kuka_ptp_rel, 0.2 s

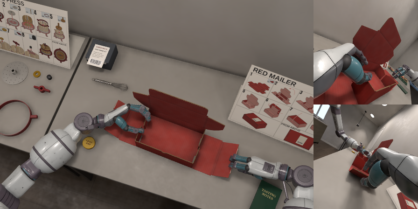R joints 53 50 -30 78 129 -79 -88, 673 -304 870, 2 60 -80, 3 80 60, 31, tips 21 32 153, 30 83 154, 6 83 154. L joints 43 42 -31 93 127 -35 -13, 707 122 888, -9 -96 -27, -97 15 -20, 37, tips 27 -33 152, 30 -87 154, 8 -93 155. Torso joints 472. Base. Camera 325 -127 2194, 35 16 -92, 35 -94 -3

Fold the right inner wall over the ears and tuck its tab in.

R: PTP_REL {A1 -0.50, A2 -0.86, A3 -0.29, A4 0.56, A5 -1.03, A6 1.15, A7 -0.09}
R: GRIP(26.6)
R: SET_thumb({thumb_x 0.3, thumb_y 4.1, thumb_z -0.6})
R: SET_index({index_x 0.0, index_y -2.4, index_z -0.5})
L: PTP_REL {A1 -0.01, A2 0.02, A3 -0.01, A4 0.05, A5 -0.01, A6 0.03, A7 0.02}
L: GRIP(38.2)
L: SET_thumb({thumb_x 0.0, thumb_y 1.6, thumb_z -0.1})
L: SET_index({index_x 0.0, index_y -1.3, index_z 0.0})
